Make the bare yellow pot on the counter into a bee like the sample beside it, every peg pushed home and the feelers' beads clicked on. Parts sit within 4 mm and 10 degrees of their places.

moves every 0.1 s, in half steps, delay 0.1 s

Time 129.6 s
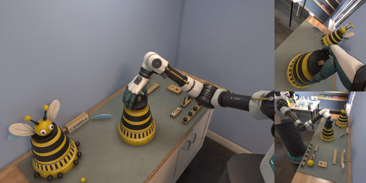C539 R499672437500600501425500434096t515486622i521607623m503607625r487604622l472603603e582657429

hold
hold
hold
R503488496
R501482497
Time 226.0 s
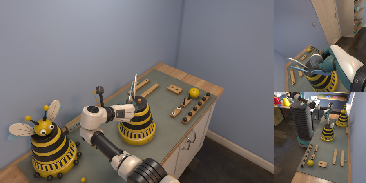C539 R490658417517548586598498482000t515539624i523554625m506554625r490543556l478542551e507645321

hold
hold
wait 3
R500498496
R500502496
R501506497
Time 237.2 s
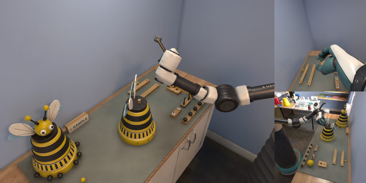C539 R531633476459568561574486565016t515531624i524562625m506562625r490540566l479539559e596648415

B480464523
B480465523
B481466522
B482468521
B483469520
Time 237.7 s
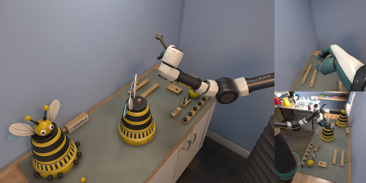C539 R530633483454568557568486572016t515531624i524562625m506562625r490540566l479539559e600648428

B484470519
B484471519
B484473518
B486475516
B487476515
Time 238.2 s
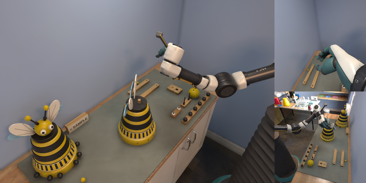C539 R528633489450568554563486576016t515531624i524562625m506562625r490540566l479539559e603648439

B487477515
B488479514
B489481513
B490483511
B491484510
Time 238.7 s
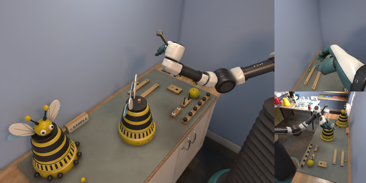C539 R527633493447568551559486580016t515531624i524562625m506562625r490540566l479539559e604648448

B492486509
B493488508
B494490507
B496492505
B497493504
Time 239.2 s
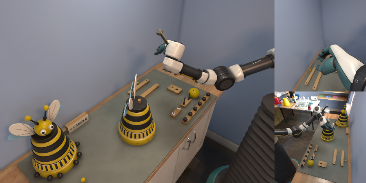C539 R526633495446568549556486581016t515531624i524562625m506562625r490540566l479539559e605648453

B497495503
hold
B499499501
hold
hold
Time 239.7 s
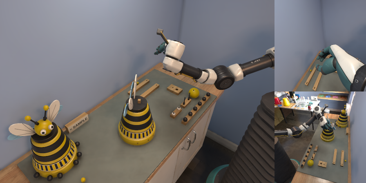C539 R526633495445568549556486582016t515531624i524562625m506562625r490540566l479539559e605648454

hold
hold
hold
hold
R506498499497496495500t500493500i500507500m500507500
R512500501496492486500t500482500i500519500m500519500
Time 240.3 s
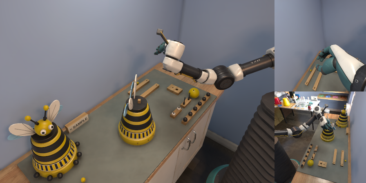C539 R526633496445568549556486582016t515531624i524562625m506562625r490540566l479539559e605648454

R516502506494486478500t500471500i500530500m500529500
R519504511492480473500t500470500i500529500m500529500
R520510515491478471500
R520514519491476471500
R517520523492474473500i500502500
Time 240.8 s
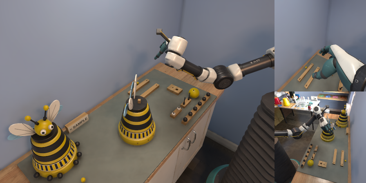C539 R530636498455581536539482590087t515496624i524597625m506597626r490540566l479539559e606651459

R515524526492472473500
R509530529492470475500
R504534531493468477500
R501538535493468477500
R498538538494468478500
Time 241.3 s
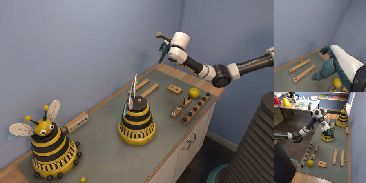C539 R532645505467592520510483598089t515494624i524599626m506598626r490540566l479539559e608655470

R499534536497466479500
R502530532497466479500
R506520526498466481500
R510514522499466483500
R512508516500464482500
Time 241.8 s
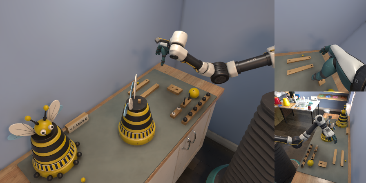C539 R533654513480598509478487597089t515494624i524599626m506598626r490540566l479539559e612658482

R513508514500464482500
R515506513501464484500
R514506511502464486500
R514506511504464485500
R513506509504464485500
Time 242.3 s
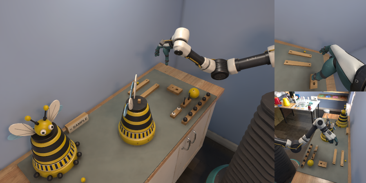C539 R536657517493600506447492584089t515494624i524599626m506598626r490540566l479539559e617659492

R514506507504464485500
R513504505504464485500
R513504505504464485500
R513504505505464487500
R515506504505462487500
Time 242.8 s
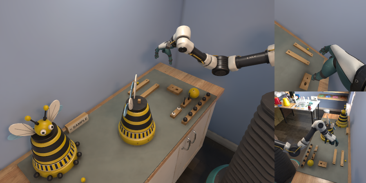C539 R539659519504600508424497565089t515494624i524599626m506598626r490540566l479539559e620659499

R516506501505462487500
R516506501507464486500
R515506499507464488500
R515506499506464488500
R515508499505462487500
